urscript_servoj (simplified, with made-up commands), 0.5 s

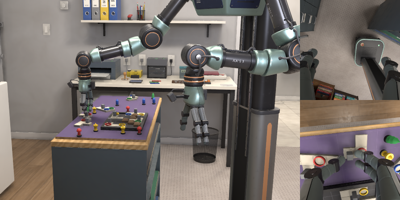R joints 28 14 47 8 -78 106, 531 -392 54, -4 -8 -100, -42 -90 9, 19, tips 0 -18 146, 12 17 147, -12 18 147. L joints -22 19 119 18 -96 99, 302 300 128, 0 0 -100, 0 -100 0, 126, tips 0 75 145, 12 -74 147, -12 -74 147. Torso joints 945. Base. Camera 748 1300 464, -29 -93 -21, -96 30 1
right: servoj([0.4921, 0.2480, 0.8284, 0.1398, -1.3614, 1.8557])
right: rq_move(217)
right: set_thumb([0.000, -0.018, 0.146])
right: set_index([0.012, 0.017, 0.147])
right: set_middle([-0.012, 0.018, 0.147])
left: servoj([-0.3758, 0.3312, 2.0821, 0.3085, -1.6818, 1.7316])
left: rq_move(0)
left: set_thumb([0.000, 0.075, 0.145])
left: set_index([0.012, -0.074, 0.147])
left: set_middle([-0.012, -0.074, 0.147])
set_torso([0.945])
set_base([0.000, 0.000, 0.0000])

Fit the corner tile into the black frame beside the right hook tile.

right: servoj([0.5167, 0.2404, 0.7464, 0.1314, -1.3017, 1.8476])
right: rq_move(255)
right: set_thumb([0.000, -0.013, 0.146])
right: set_index([0.012, 0.011, 0.146])
right: set_middle([-0.012, 0.013, 0.147])
set_base([0.000, 0.000, 0.0002])
